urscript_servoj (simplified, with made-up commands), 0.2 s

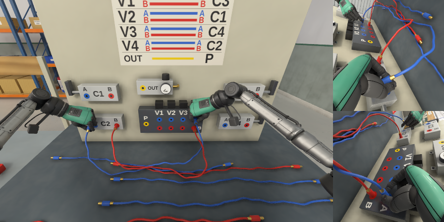R joints 76 32 -54 68 85 -63 -75, 678 -129 171, 54 -1 -84, 2 100 0, 1, tips 16 35 124, 16 57 126, 6 45 63, -10 43 56, -22 42 50. L joints 70 38 -33 47 88 -82 -106, 662 339 135, 49 -2 -87, 4 100 0, 0, tips 20 -40 123, 17 -50 125, 7 -45 63, -10 -43 55, -22 -42 51. Torso joints 268. Base. Head 0 22. Camera 137 1 501, 89 0 -46, 0 -100 0
right: servoj([1.3203, 0.5548, -0.9359, 1.1938, 1.4850, -1.1035, -1.3062])
right: rq_move(253)
right: set_thumb([0.016, 0.035, 0.124])
right: set_index([0.016, 0.057, 0.126])
right: set_middle([0.006, 0.045, 0.063])
right: set_ring([-0.010, 0.043, 0.056])
right: set_little([-0.022, 0.042, 0.050])
left: servoj([1.2295, 0.6679, -0.5769, 0.8249, 1.5414, -1.4370, -1.8532])
left: rq_move(255)
left: set_thumb([0.020, -0.040, 0.123])
left: set_index([0.017, -0.050, 0.125])
left: set_middle([0.007, -0.045, 0.063])
left: set_ring([-0.010, -0.043, 0.055])
left: set_little([-0.022, -0.042, 0.051])
set_torso([0.268])
set_base([0.000, 0.000, 0.0000])
set_head([0.0021, 0.3833])

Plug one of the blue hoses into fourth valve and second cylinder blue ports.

right: servoj([1.3222, 0.5484, -0.9360, 1.1776, 1.4838, -1.0998, -1.3141])
right: rq_move(255)
right: set_thumb([0.020, 0.070, 0.106])
right: set_index([0.024, 0.021, 0.105])
left: servoj([1.2347, 0.6628, -0.5791, 0.8141, 1.5394, -1.4373, -1.8570])
left: set_thumb([0.020, -0.055, 0.118])
left: set_index([0.020, -0.034, 0.118])
set_base([0.000, 0.000, -0.0003])
